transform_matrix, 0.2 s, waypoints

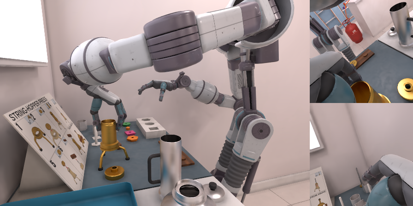R 472 -78 1030, 38 76 -52, 92 -25 30, 119, tips 21 -14 152, 30 130 154, 6 130 155. L 558 348 968, 0 1 -100, 97 26 1, 46, tips 27 -22 153, 30 -93 155, 5 -85 154. Base. Camera 261 1010 1192, 16 -97 -19, -99 -17 -1
right matrix: -0.101 0.920 0.378 0.472 0.597 -0.248 0.763 -0.078 0.796 0.303 -0.525 1.030; gripper: 0.119; thumb: 0.021 -0.014 0.152; index: 0.030 0.130 0.154; middle: 0.006 0.130 0.155
left matrix: -0.256 0.967 0.004 0.558 0.967 0.256 0.007 0.348 0.006 0.006 -1.000 0.968; gripper: 0.046; thumb: 0.027 -0.022 0.153; index: 0.030 -0.093 0.155; middle: 0.005 -0.085 0.154
base: 0.000 0.000 0.000

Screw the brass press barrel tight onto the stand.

right matrix: -0.101 0.921 0.378 0.472 0.597 -0.248 0.763 -0.079 0.796 0.302 -0.525 1.030
left matrix: -0.109 0.994 -0.001 0.559 0.994 0.109 0.007 0.348 0.007 -0.001 -1.000 0.964; gripper: 0.032; thumb: 0.022 -0.060 0.142; index: 0.030 -0.065 0.147; middle: 0.007 -0.075 0.150
